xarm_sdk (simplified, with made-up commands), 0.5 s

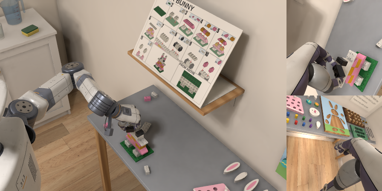R 444 -238 1027, 0 0 -100, 100 0 0, 96, tips 15 -12 123, 21 106 124, 4 106 125, -13 107 122, -28 104 102. L 450 298 963, -2 30 -95, -100 -8 0, 16, tips 15 -24 124, 16 -64 126, 6 -45 63, -10 -41 57, -22 -42 51. Base. Camera 449 -612 1944, 4 75 -66, 100 -6 0
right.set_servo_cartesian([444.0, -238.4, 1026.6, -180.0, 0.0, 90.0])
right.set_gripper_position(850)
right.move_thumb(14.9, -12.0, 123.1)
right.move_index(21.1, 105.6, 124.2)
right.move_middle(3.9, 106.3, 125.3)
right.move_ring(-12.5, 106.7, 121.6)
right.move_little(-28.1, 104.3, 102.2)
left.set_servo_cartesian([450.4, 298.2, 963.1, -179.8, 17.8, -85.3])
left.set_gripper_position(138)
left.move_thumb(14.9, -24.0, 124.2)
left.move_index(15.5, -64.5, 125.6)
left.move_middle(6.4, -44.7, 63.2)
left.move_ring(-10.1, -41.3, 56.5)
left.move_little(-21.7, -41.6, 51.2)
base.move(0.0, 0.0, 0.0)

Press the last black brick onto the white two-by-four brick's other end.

right.set_servo_cartesian([444.1, -238.3, 1026.8, -180.0, 0.0, 90.0])
left.set_servo_cartesian([461.5, 346.6, 960.8, -180.0, 18.2, -59.3])
left.set_gripper_position(4)
left.move_thumb(17.6, -47.2, 117.6)
left.move_index(19.0, -42.0, 117.6)
left.move_middle(6.4, -45.1, 62.8)
left.move_ring(-10.4, -42.6, 55.8)
left.move_little(-21.4, -41.6, 51.0)
base.move(-0.1, -0.1, 0.0)
